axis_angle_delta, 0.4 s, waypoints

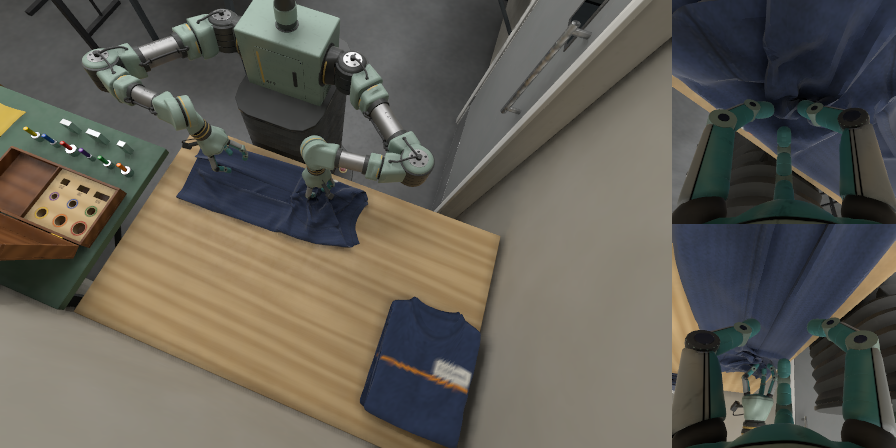R 385 -63 914, -10 31 -95, -99 8 13, 61, tips 0 -39 147, 33 19 146, -33 19 147. L 343 220 832, -1 0 -100, 98 -18 -1, 31, tips 0 26 146, 19 -11 145, -19 -11 145. Base. Camera 777 414 1822, -32 -8 -94, -36 93 4

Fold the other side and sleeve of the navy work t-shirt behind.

right position: 0.2 3.8 -0.4; rotation: 0.62 -0.68 0.40 5.3; gripper: 6.0; thumb: 0.0 0.1 0.0; index: 0.0 0.0 0.1; middle: -0.1 0.0 0.0
left position: 0.0 0.0 0.0; gripper: 2.1; thumb: 0.0 -0.7 0.1; index: -0.4 0.2 0.1; middle: 0.4 0.2 0.1
